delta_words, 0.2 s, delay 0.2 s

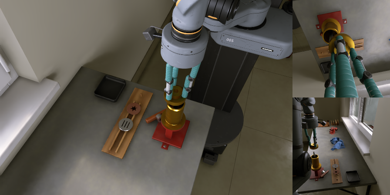R 85 554 427, -1 100 -1, 20 -1 -98, 35. Base. Camera 826, 0 81 59, 100 -1 0

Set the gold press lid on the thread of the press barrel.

R right 12 down 12 away 26 tipaway 1 ccw 7 tipright 1 close 11 B500500500
